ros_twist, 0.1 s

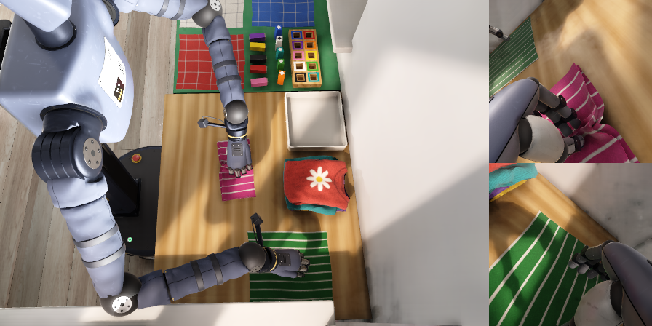R 534 -378 815, -1 0 -100, 100 0 -1, 84, tips 15 -2 125, 21 96 126, 4 96 125, -13 97 122, -28 96 107. L 392 -66 776, 1 0 -100, -3 100 0, 5, tips 15 -35 125, 21 -56 126, 4 -54 125, -12 -50 122, -28 -52 109. Base. Camera 403 -534 1985, 2 37 -93, 100 -3 1

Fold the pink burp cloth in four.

right_twist: {linear: {x: 0.000, y: 0.000, z: 0.000}, angular: {x: 0.00, y: 0.00, z: 0.00}}
right_gripper: {position: 0.083}
right_thumb: {thumb_x: 0.000, thumb_y: 0.000, thumb_z: 0.000}
right_index: {index_x: 0.000, index_y: 0.000, index_z: 0.000}
right_middle: {middle_x: 0.000, middle_y: 0.000, middle_z: 0.000}
right_ring: {ring_x: 0.000, ring_y: 0.000, ring_z: 0.000}
right_little: {little_x: 0.000, little_y: 0.000, little_z: 0.000}
left_twist: {linear: {x: 0.000, y: 0.000, z: 0.000}, angular: {x: 0.00, y: 0.00, z: 0.00}}
left_gripper: {position: 0.000}
left_thumb: {thumb_x: -0.007, thumb_y: 0.030, thumb_z: 0.009}
left_index: {index_x: 0.000, index_y: 0.021, index_z: 0.002}
left_middle: {middle_x: 0.000, middle_y: 0.012, middle_z: 0.001}
left_ring: {ring_x: 0.000, ring_y: 0.000, ring_z: 0.000}
left_little: {little_x: 0.000, little_y: 0.000, little_z: 0.000}
cmd_vel: {linear: {x: 0.000, y: 0.000}, angular: {z: 0.00}}
